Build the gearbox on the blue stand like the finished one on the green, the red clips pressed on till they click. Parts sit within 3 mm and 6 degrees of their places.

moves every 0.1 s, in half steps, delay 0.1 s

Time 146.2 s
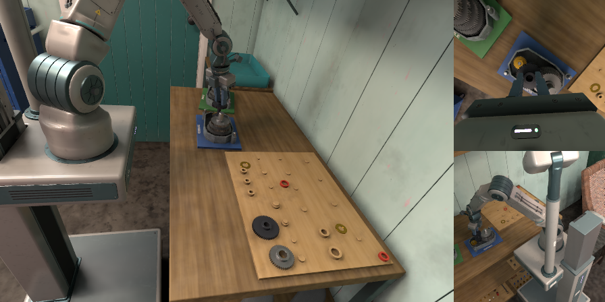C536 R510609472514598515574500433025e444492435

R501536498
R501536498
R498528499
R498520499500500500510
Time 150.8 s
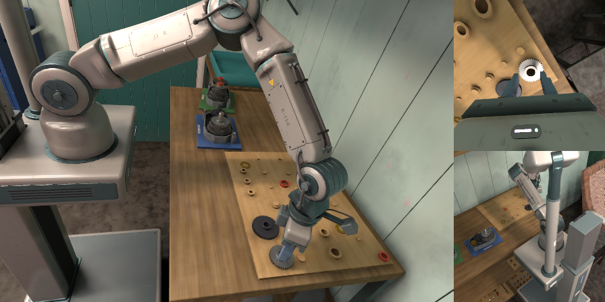C536 R554630327500600500466500406045e507521383

hold
hold
R499512502
R498522504
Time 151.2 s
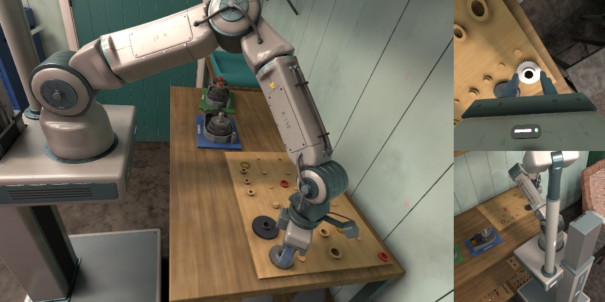C536 R554630327500600500465500406045e507521383

R498522504
R499514502
hold
hold
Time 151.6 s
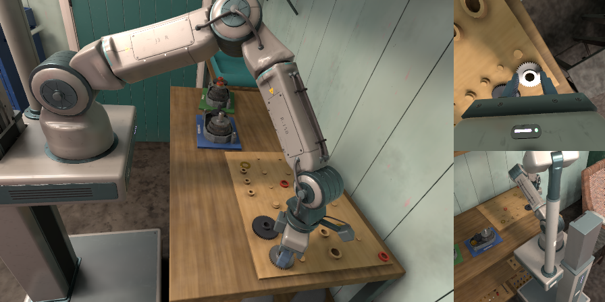C536 R553634328500600500466500406045e508523383

hold
R500500500500500500460
R500500500500500500460
R500500500500500500464
hold
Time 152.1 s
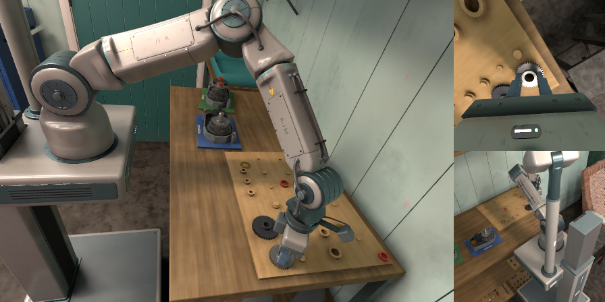C536 R554634328500600500466500406032e508523383

R499486502
R498464504501498498500
R492442518501494498500
R485428541502488501500e467448538
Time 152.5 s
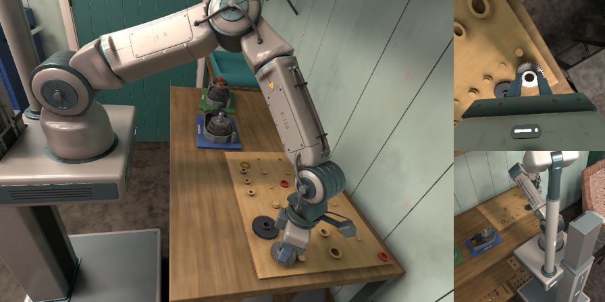C536 R553628329501600500467500406032e505518385

R478434567501484503500
R473452584499480502500
R468470593500478500500
R466480596500478500500
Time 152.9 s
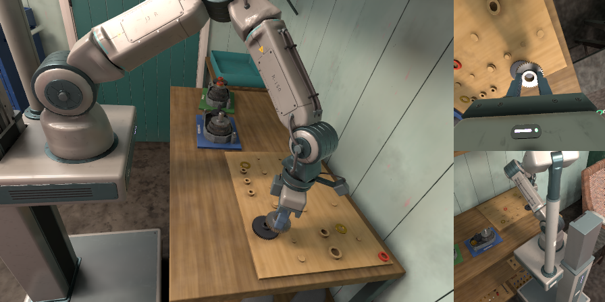C536 R547617346500600500481500402032e496506396

R467484599500476500500e451464555
R466486601500474500500
R466488601500474500500
R465488598500474500500
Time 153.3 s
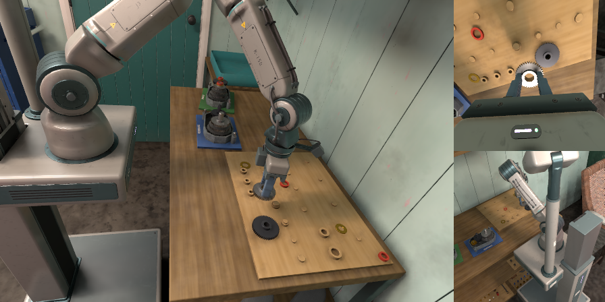C536 R540614368501600500500500400032e485498407

R467486599501474503500
R467486599501474503500e450478542
R465488598500472500500e448482541
R467488599501472498500
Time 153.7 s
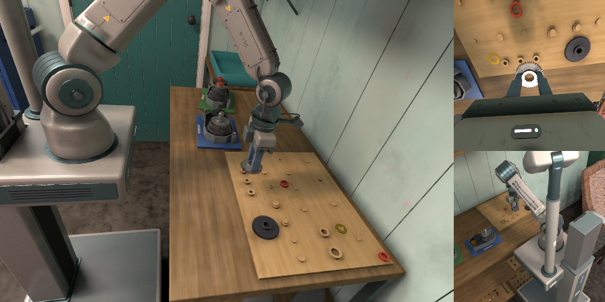C536 R533612390500600500520500402032e473493415

R467486599500474500500
R468486597500474500500
R465488598500474500500
R465488598502474501500e455492529
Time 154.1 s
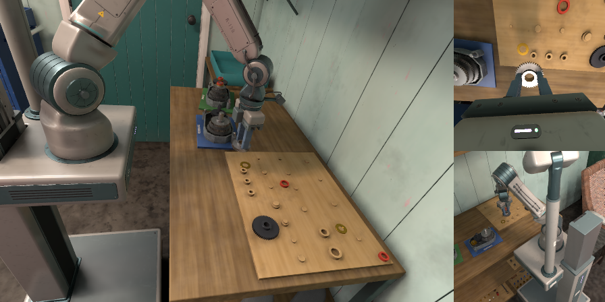C536 R527609408501600500537500407032e465490420

R467488599502474501500
R467488599500476500500
R468486597500478500500
R467486599500478500500
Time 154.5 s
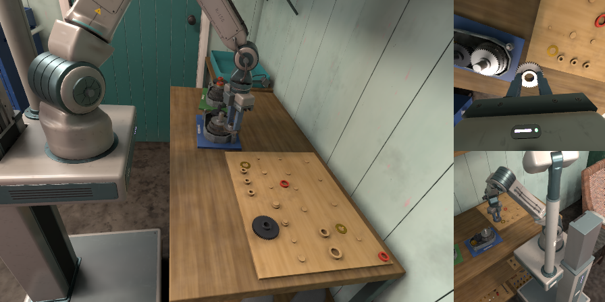C536 R520607430500600500553500415032e455489426

R469488595500480500500e464506528
R469490589500482500500e468510530
R475496574502488501500
R482504553502494501500
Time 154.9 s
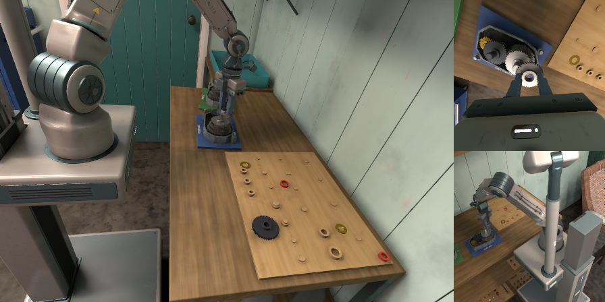C536 R513605452500600500565500424032e447490433

R489506530500496500500
R495502513500498500500
hold
hold
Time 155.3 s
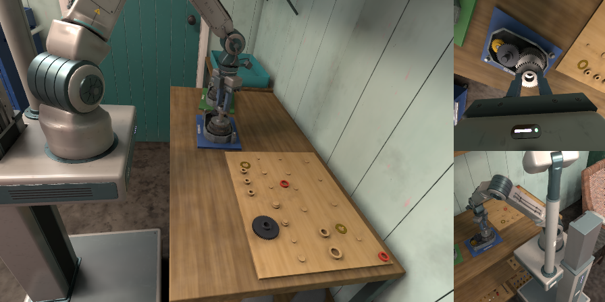C536 R511606456500600500566500425032e446491434

hold
hold
R501502498
R500506496
R499508497
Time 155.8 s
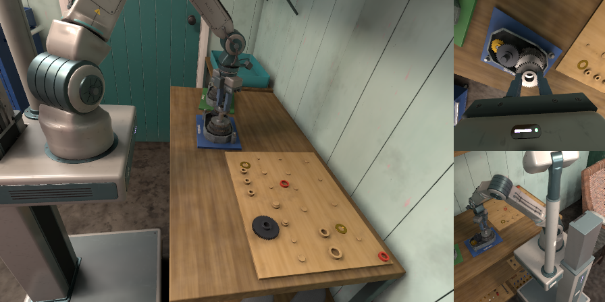C536 R512606456500600500566500425032e447492434

R501508498
R500510500
R500512500
hold
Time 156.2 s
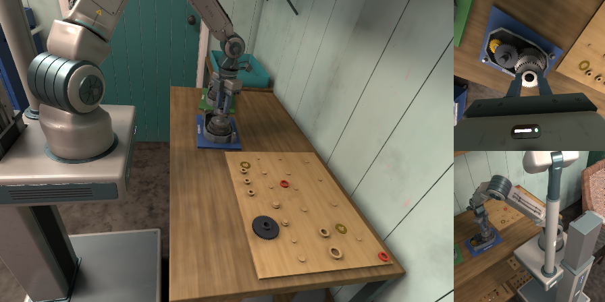C536 R512609456500600500566500425032e447492435

hold
hold
R500512500
R500526500
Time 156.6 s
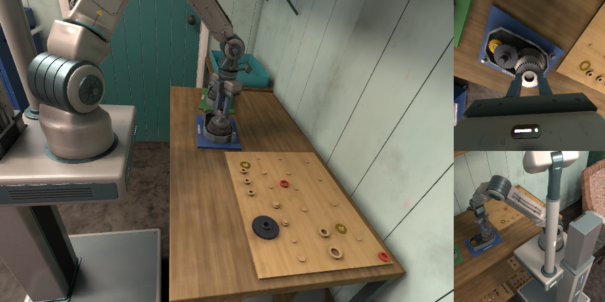C536 R512610456500600500566500425032e448493436

R501528498
R501520498500500500510
R500510500500500500508
hold
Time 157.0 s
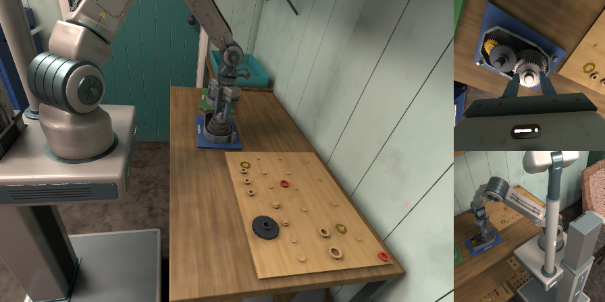C536 R512615456500600500566500425039e450495437

hold
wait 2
R500476496
R503454488500502500500
R513452460500508500500e489476474
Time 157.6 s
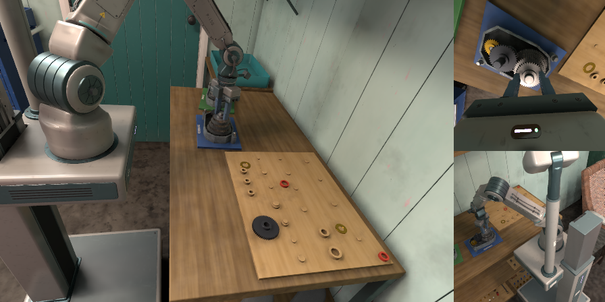C536 R512613455500600500566500425040e449494436

R522470431500514500500e503480473
R531492411500520500500
R532510403500522500500
R533520401500524500500
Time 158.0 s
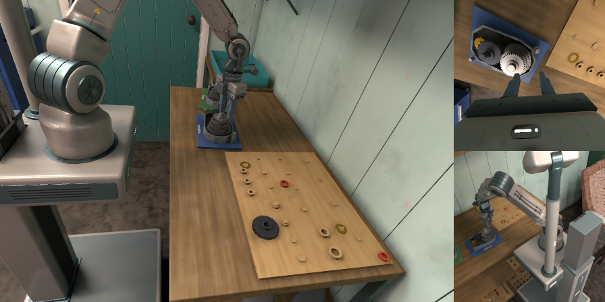C536 R517607440500600500557500418040e452490429

R532522403500526500500
R534522404498528499500e544512484
R532522403498528499500e546514484
R532522403500528500500e550516480
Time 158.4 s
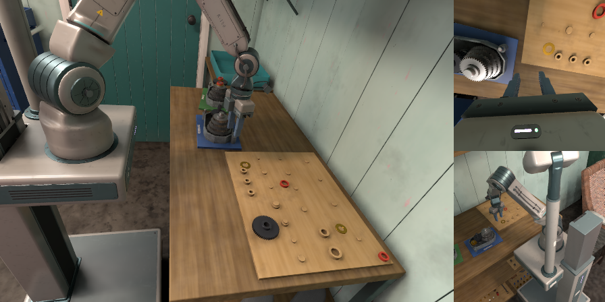C536 R524612418500600500540500408040e462491424

R532522403500528500500
R534524404500528500500
R534522404500528500500
R532522403500528500500
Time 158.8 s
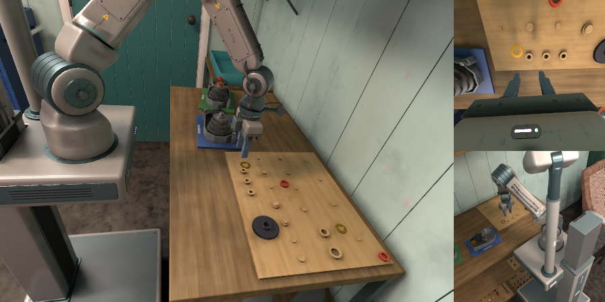C536 R530616400500600500522500402040e471494420

R532522403498528499500e556528469
R532522403498528499500e556532469
R532522403500526500500e555534462
R533522401500524500500
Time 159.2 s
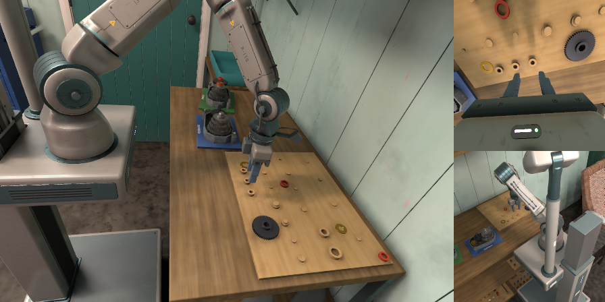C536 R537621376500600500498500400040e487502410

R532522403500524500500
R531522411501520498500
R528522418501516498500
R520522437498512499500
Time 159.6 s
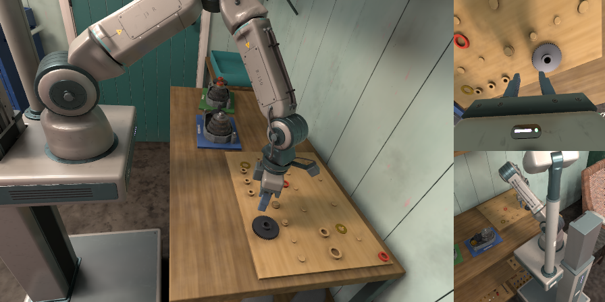C536 R544626356500600501482501402040e497509399

R513522460e524528484
R507514483
hold
hold
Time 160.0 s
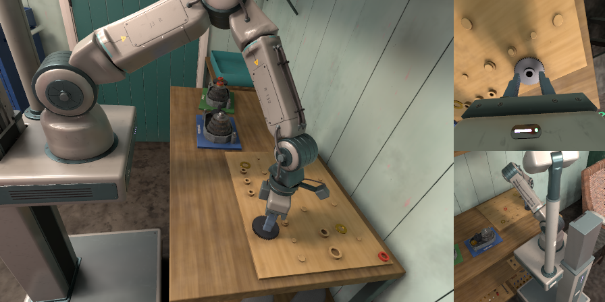C536 R546630348500600500478500402040e500513397

hold
hold
R500510500
R497520501
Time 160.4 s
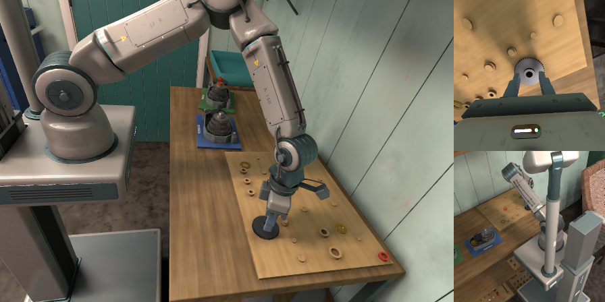C536 R546630348500600500479500402040e500513397

R497522501
R500514500
R500506500
hold
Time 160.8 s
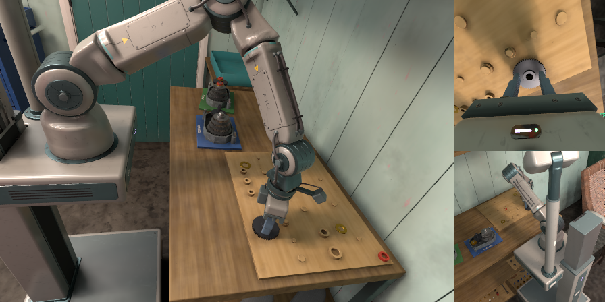C536 R546634349500600500479500402040e502515396

hold
hold
R500500500500502500461
hold
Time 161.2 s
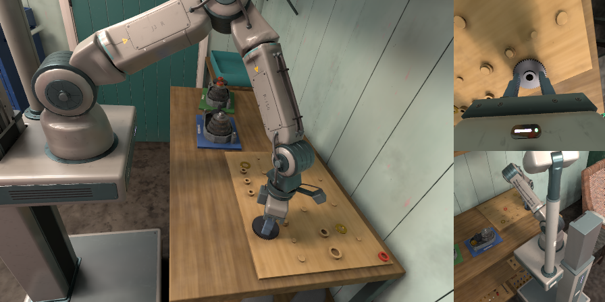C536 R546634349500600500478500402026e502515396

hold
hold
R498488504500498500500
R495466513
R489452537500494500500
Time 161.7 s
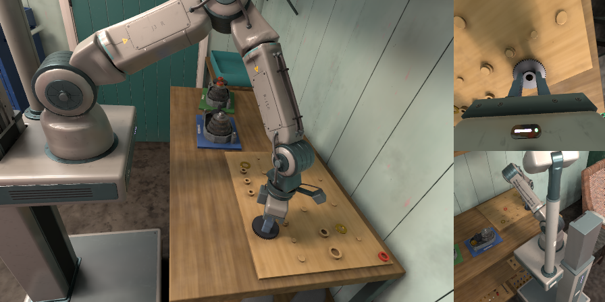C536 R546633349500600500479500402027e500513397

R478452567500486500500
R474460589500482500500e449458554
R469466600500480500500
R468472602500478500500
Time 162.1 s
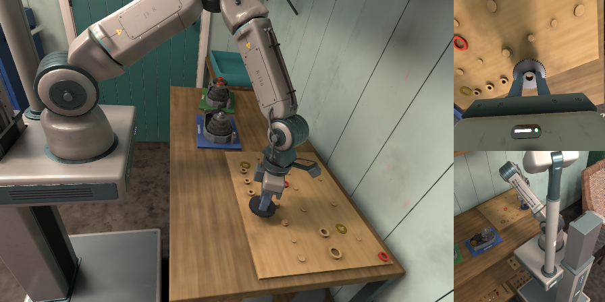C536 R542623364500600500489500401027e489503407

R468472602500476500500
R469472600502474501500e445470544
R468472602502472501500
R468474602500472500500
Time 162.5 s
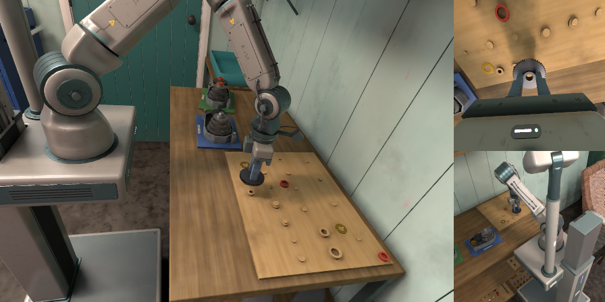C536 R536618384501600500505500400027e480498415

R468474602499472502500
R471472601499472502500
R471472601500472500500e443484528
R469472600500472500500e445488527
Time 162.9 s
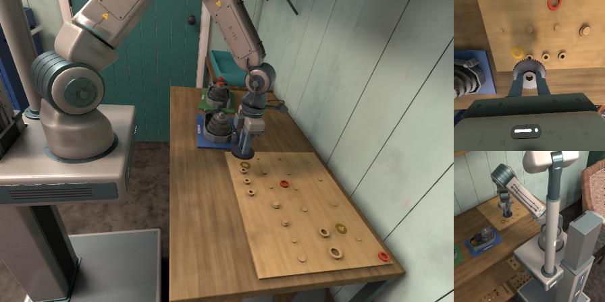C536 R529612409500600499528500404027e464492423

R468472602502472501500e449488524
R468472602502470501500e452490521
R468474602500472500500
R469472600500474500500
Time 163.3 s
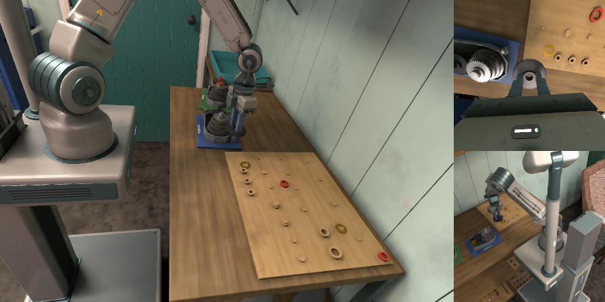C536 R522606431500600500548500412027e454490429

R471472601500474500500
R471474601500474500500
R468476602502476501500e468508525
R470486598503480499500
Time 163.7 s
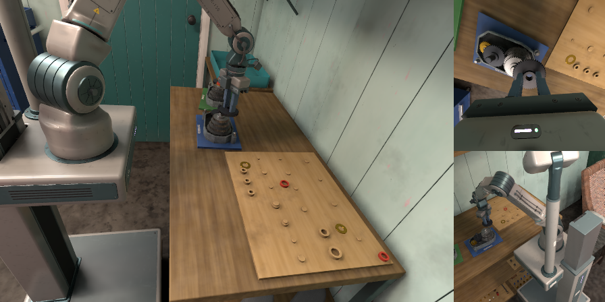C536 R515601453500600499564500423027e446490433

R471500594501482498500
R478516573500486500500
R487530542500492500500
R496528516
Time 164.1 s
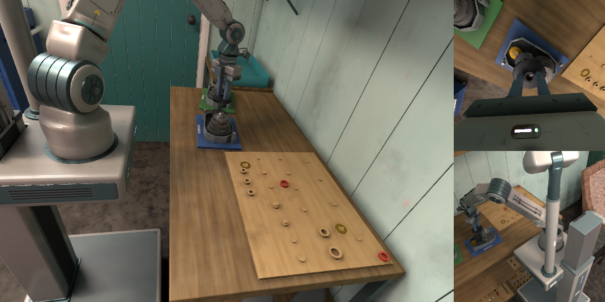C536 R510602471500600500573499432027e444495439

R498514504
hold
hold
hold
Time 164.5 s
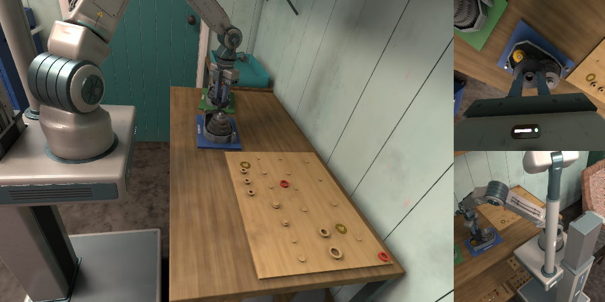C536 R510606472501600500573500432027e444496440

hold
R501504498
R502510496
R501514498
R500512500
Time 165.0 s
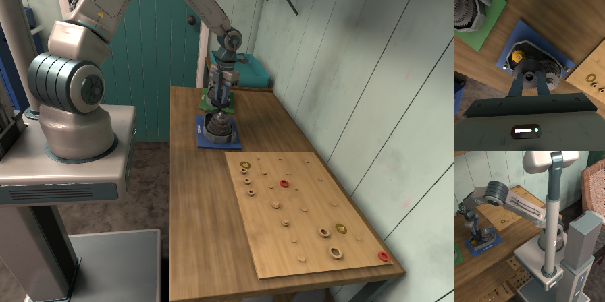C536 R510608472501600500573499432027e445497441

R498506499
hold
R500498500
hold
R500500500
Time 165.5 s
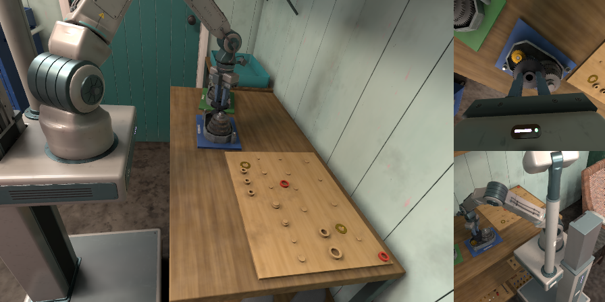C536 R510609472500600500573500432027e445497441

R501512498
R500524500
R500524500
R501520498500498500510
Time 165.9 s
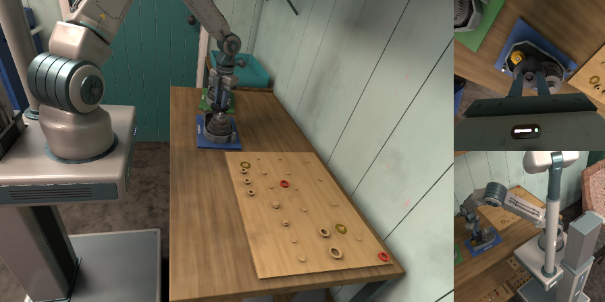C536 R510613472500600500573500432027e447499443

R501510498502498501509
hold
hold
hold
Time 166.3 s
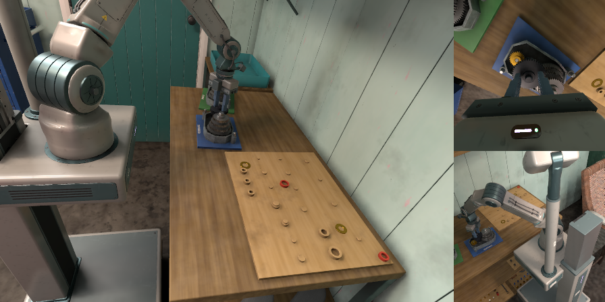C536 R510615472500600500574500433036e448500443

hold
R501476498500502500500e488492497
R508454490500502500511
R527452466500506500500
R550468438500512500500
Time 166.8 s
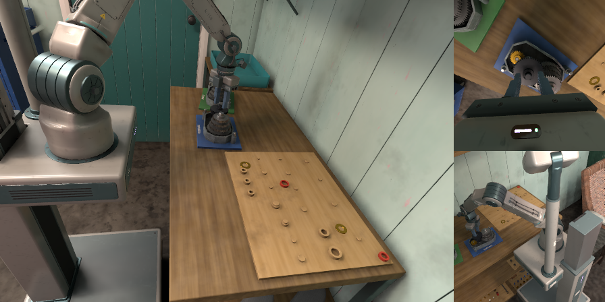C536 R511608470500600501573500432047e447496440

R562492424500514500500
R564510419501516498500
R565518417499518497500e546512489
R565520417499518497500e548516490
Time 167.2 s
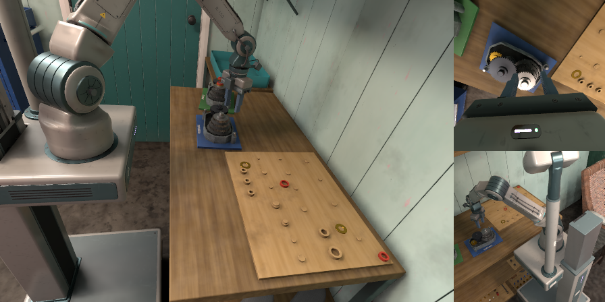C536 R524607454501600501565500424047e456496435

R566520419501520498500e554518486
R567520418501520498500e555520482
R565520417501520498500e556522480
R565518417501522498500e557524478
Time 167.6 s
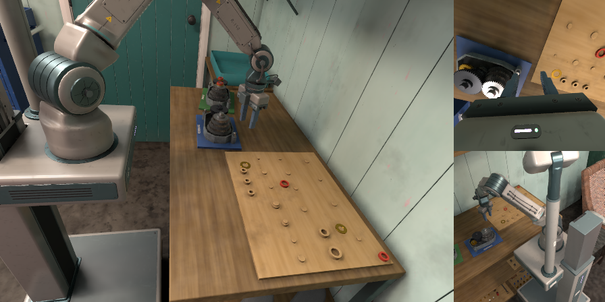C536 R538612436502600501553499415047e468501432

R567518418501522498500
R567520418501522498500
R564520419501522498500
R565520417499522497500
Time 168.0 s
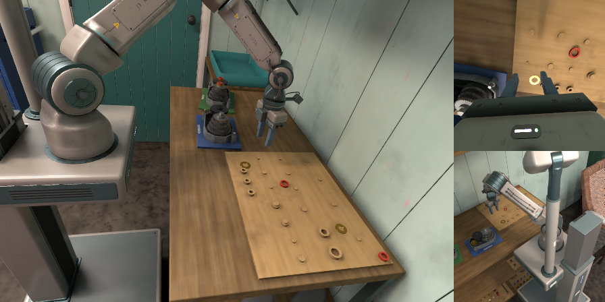C536 R553616418503600501538500408047e481507425

R567520418501522498500
R566520419501524498500e557544468
R564520419501524498500e555546467
R564520419501522498500e554546460
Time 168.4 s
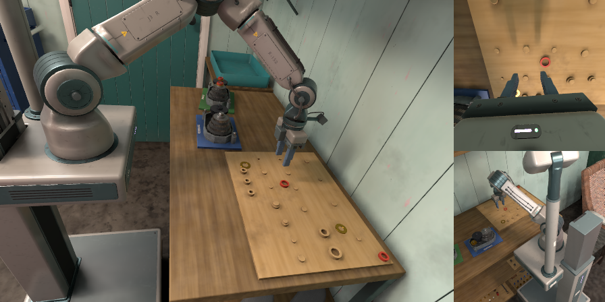C536 R565620402504600501524500403047e490513420

R567520418501520498500e552548453
R567520418499520497500e551554450
R565520417499520497500e549556445
R565518417502518496500e548558438
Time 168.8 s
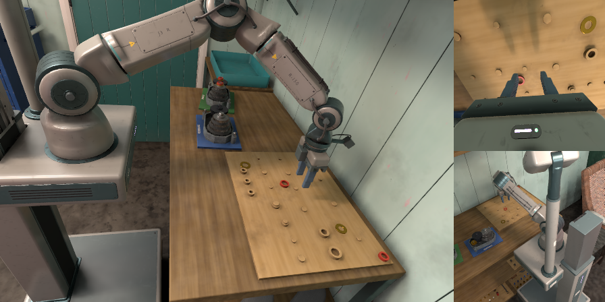C536 R581625382505600499506499400047e505528407

R565518417502518496500
R564520419501516498500
R562520424501514498500
R558520429501512498500
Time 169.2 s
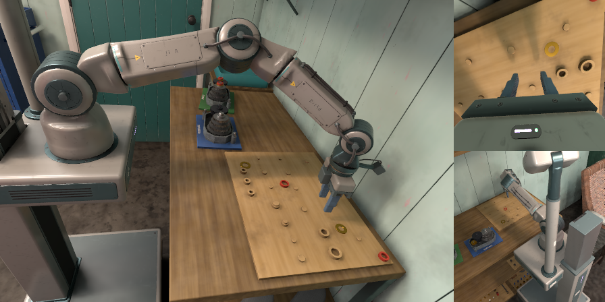C536 R593628366506600499495500400047e512538395

R544520447501508498500
R527520466501504498500
R514512486
R504504495
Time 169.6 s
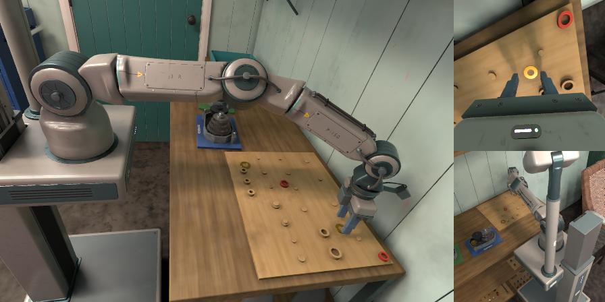C536 R603633354506600500488500401047e517554379

hold
hold
hold
hold
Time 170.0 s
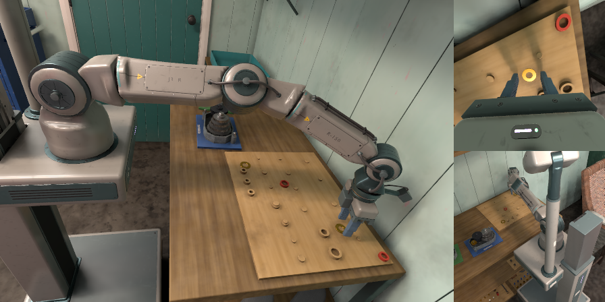C536 R603633354507600500488501401047e517554379

R502508501
R502516501498502499500
R500518500
R502510501500500500500
hold
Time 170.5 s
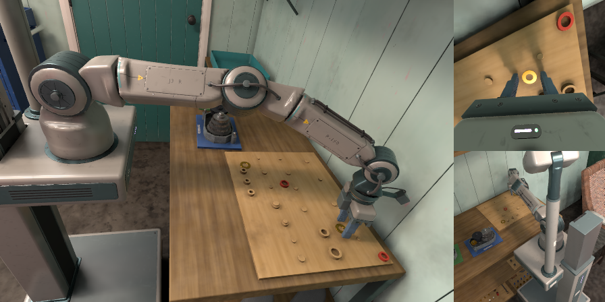C536 R603636354507600499487500401047e517556379

R501502498
hold
hold
R498502499500500500460
R500502500500500500460
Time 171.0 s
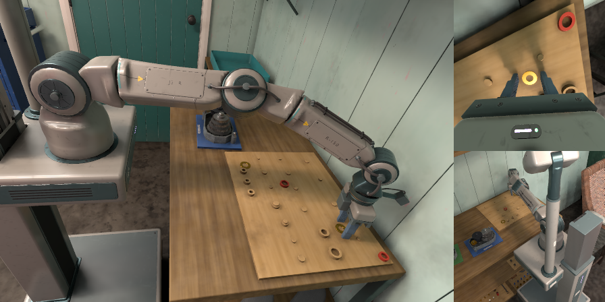C536 R603637354507600499488500401046e517556378

R501500503500500500468
hold
R496490505
R491468511
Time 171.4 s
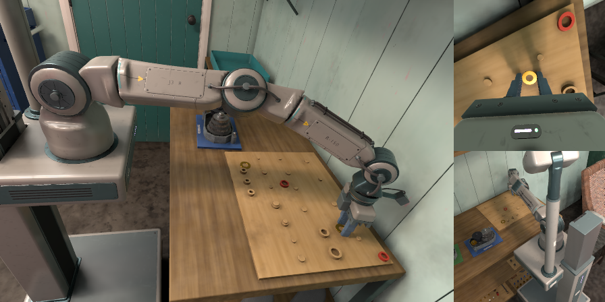C536 R603637354507600499488500401031e517555379

R479454530500496500500
R458458554500490500500e480422578
R443470574500486500500
R436476581499484502500
